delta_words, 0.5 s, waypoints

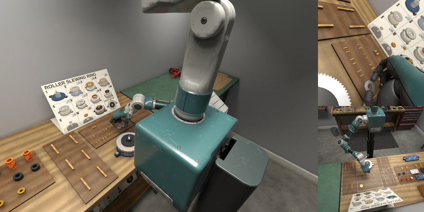R -162 684 731, -1 100 1, -98 -1 18, 11, tips 18 28 107, 18 64 108, 6 44 64, -10 42 57, -22 41 52. Base. Camera 757, 6 57 82, 99 -11 0

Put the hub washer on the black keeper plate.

R right 67 up 27 near 81 tipaway 0 close 11t500504498i501495498m500500500r500499501l500500500 B500500500
